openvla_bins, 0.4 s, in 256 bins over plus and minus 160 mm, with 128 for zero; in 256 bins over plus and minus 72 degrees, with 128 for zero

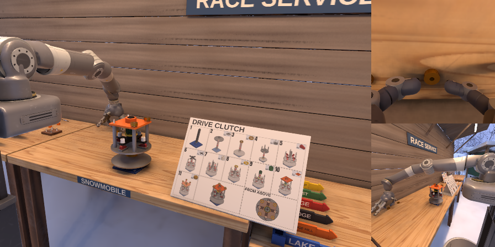R -439 32 1571, -2 88 47, -92 -20 33, 36, tips 0 -31 158, 30 122 159, 0 28 160, -30 124 157. Base. Camera 496, 5 -96 -27

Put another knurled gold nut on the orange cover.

128 134 130 128 128 128 61 128 128 128 128 128 128 128 128 128 128 128 128 128 128 128
